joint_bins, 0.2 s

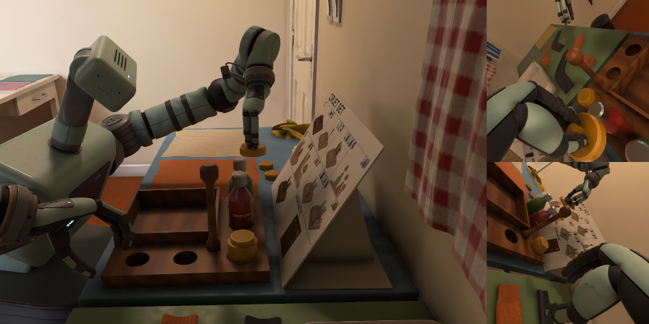R joints 137 142 -80 126 160 -75 -21, 417 -356 172, 38 14 -91, 52 79 33, 40, tips 13 13 104, 18 66 105, 4 65 105. L joints 125 52 -52 82 149 -105 15, 560 25 205, 0 1 -100, -6 100 1, 10, tips 13 -22 104, 18 -45 105, 4 -45 104. Torso joints 45. Base. Camera 671 -783 482, -15 92 -37, 99 15 -2

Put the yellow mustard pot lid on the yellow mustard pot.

128 128 128 128 128 128 128 126 128 128 128 128 128 128 128 128 128 133 103 127 107 126 127 117 0 128 128 128 128 129 128 128 128 128 128 128 128 128
